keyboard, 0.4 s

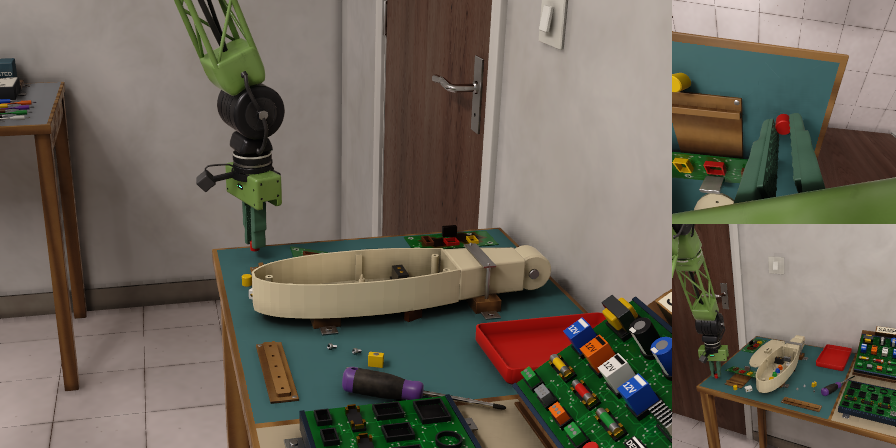R -135 594 1436, 0 100 0, -55 0 84, 14. Base. Camera 1414, 0 36 93, 100 0 0

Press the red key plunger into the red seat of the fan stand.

> d27 r36 s76 q17 x14
